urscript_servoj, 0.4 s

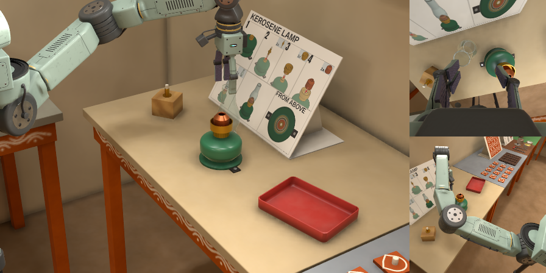R joints -28 108 78 74 75 106 146, 789 -114 182, 0 0 -100, -28 -96 0, 75. Torso joints 564. Camera -151 -1477 959, 47 73 -50, 85 -53 1
servoj([-0.4892, 1.8902, 1.3667, 1.2975, 1.3108, 1.8428, 2.5527])
rq_move(96)
set_torso([0.564])

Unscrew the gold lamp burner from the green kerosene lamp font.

servoj([-0.4514, 1.8620, 1.3268, 1.4888, 1.2893, 1.8283, 2.6810])
